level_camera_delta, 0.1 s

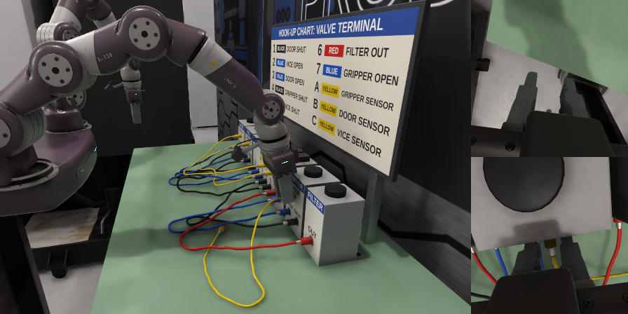R 116 344 655, 22 97 5, 22 0 -98, 27. L -403 284 1203, 0 100 1, 41 1 -91, 30. Base. Camera 448, 0 35 94, 100 1 0

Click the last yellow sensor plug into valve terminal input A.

R489495498500499500503 L500500500
